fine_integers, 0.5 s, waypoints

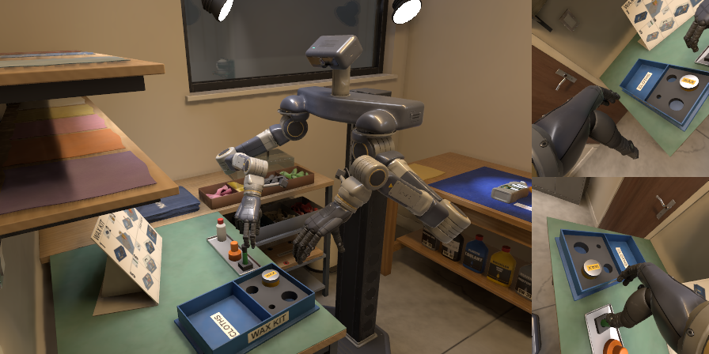R 422 32 948, 0 0 -100, 72 70 0, 67, tips 15 6 124, 24 87 125, 6 88 126, -10 40 66, -21 39 60. L 417 360 1062, 0 0 -100, -94 33 0, 96, tips 15 12 123, 21 -106 124, 4 -106 125, -13 -107 122, -28 -104 102. Base. Camera 955 988 1576, -49 -80 -35, -85 53 -3
42243,3186,94774,12243,28926,35,6653,1504,599,12445,2424,8744,12543,635,8761,12556,-1016,4024,6593,-2113,3898,5975,41737,36049,106245,-18115,25651,-1,9600,1505,1199,12309,2111,-10568,12423,400,-10622,12529,-1254,-10688,12155,-2814,-10438,10221,0,0,0

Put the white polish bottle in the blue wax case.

41645,-16509,94704,13381,28474,7,6672,1510,660,12443,2419,8803,12542,631,8776,12558,-1028,4015,6545,-2072,3903,5991,41728,36027,106267,-18117,25649,6,9600,1502,1199,12309,2112,-10567,12423,400,-10620,12530,-1257,-10690,12154,-2817,-10437,10222,-1,2,0
